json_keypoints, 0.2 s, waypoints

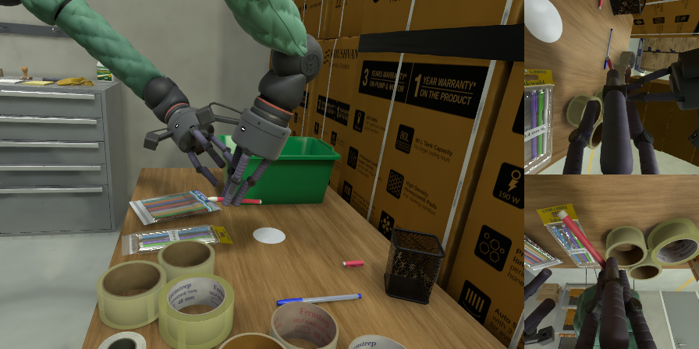R 424 -475 135, -23 29 -93, -27 -94 -22, 13. L 490 -404 152, -17 -86 -47, 30 -50 81, 46. Camera -6 -790 361, 81 49 -32, 53 -84 7
{"right": {"points": [451.3, -509.6, 247.0, 428.6, -459.7, 139.0, 419.8, -490.4, 131.6]}, "left": {"points": [510.9, -300.7, 208.4, 500.2, -421.1, 178.5, 480.6, -387.9, 124.9]}}

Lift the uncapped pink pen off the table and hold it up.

{"right": {"points": [459.6, -503.4, 254.5, 423.4, -452.6, 151.5, 420.7, -471.3, 145.2]}, "left": {"points": [504.9, -328.5, 193.3, 494.4, -448.9, 163.6, 474.8, -415.9, 109.9]}}
